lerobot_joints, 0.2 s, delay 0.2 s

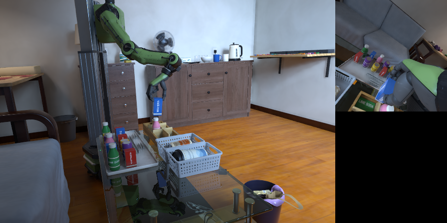R joints 32 28 46 -111 138, 418 -480 682, -1 1 -100, -94 -34 0, 42, tips 15 17 124, 24 74 125, 7 74 125, -10 43 56. Torso joints 637. Base. Camera 593 -1662 903, -10 97 -24, 99 9 -4
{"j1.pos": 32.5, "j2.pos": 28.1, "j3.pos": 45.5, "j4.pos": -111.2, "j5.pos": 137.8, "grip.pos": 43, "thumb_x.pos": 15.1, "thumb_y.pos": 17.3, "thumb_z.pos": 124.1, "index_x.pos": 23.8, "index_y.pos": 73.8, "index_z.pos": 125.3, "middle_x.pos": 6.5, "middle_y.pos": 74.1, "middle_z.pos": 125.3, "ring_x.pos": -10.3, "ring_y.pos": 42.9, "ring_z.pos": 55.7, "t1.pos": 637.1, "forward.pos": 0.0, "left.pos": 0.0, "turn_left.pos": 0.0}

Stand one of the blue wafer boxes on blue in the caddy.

{"j1.pos": 32.4, "j2.pos": 28.0, "j3.pos": 45.8, "j4.pos": -111.3, "j5.pos": 137.9, "grip.pos": 28, "thumb_x.pos": 16.7, "thumb_y.pos": 29.2, "thumb_z.pos": 122.1, "index_x.pos": 22.7, "index_y.pos": 68.0, "index_z.pos": 124.3, "middle_x.pos": 6.2, "middle_y.pos": 68.1, "middle_z.pos": 123.3, "ring_x.pos": -10.3, "ring_y.pos": 42.9, "ring_z.pos": 55.8, "t1.pos": 637.1, "forward.pos": 0.0, "left.pos": 0.0, "turn_left.pos": 4.1}
